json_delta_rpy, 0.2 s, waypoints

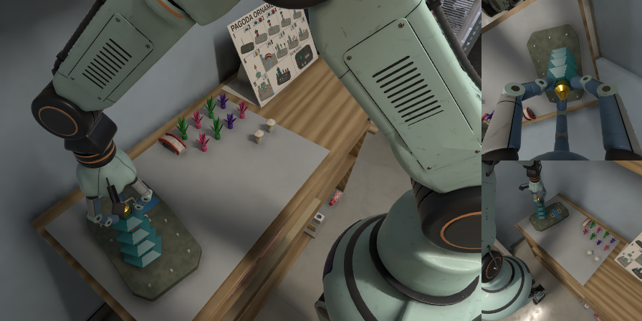R 463 240 988, 0 0 -100, 80 59 0, 33, tips 0 -24 146, 21 12 146, -21 12 147. Base. Camera 73 374 1516, 40 -52 -75, -79 -61 0

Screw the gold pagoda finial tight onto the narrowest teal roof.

{"arm": {"position": {"x": 0.2, "y": 0.0, "z": 0.1}, "rotation": {"roll": -0.4, "pitch": -0.3, "yaw": 27.0}, "thumb": {"thumb_x": 0.0, "thumb_y": 0.5, "thumb_z": 0.0}, "index": {"index_x": -0.6, "index_y": -0.4, "index_z": -0.1}, "middle": {"middle_x": -0.1, "middle_y": 0.1, "middle_z": 0.0}}, "base": {"forward": -0.1, "left": 0.0, "turn_left": 0.0}}
